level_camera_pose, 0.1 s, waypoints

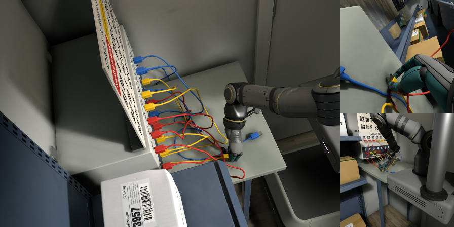R 20 1027 469, -28 96 -2, 5 0 -100, 3, tips 13 27 104, 13 49 105, 5 37 61. Base. Camera 1883, -14 84 53, 99 17 0
R505757367472596498505500400003t500500500i500500500m500500500 B500500500

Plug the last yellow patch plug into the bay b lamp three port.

R506757367472596498505500400001t501512496i502490496m500500497
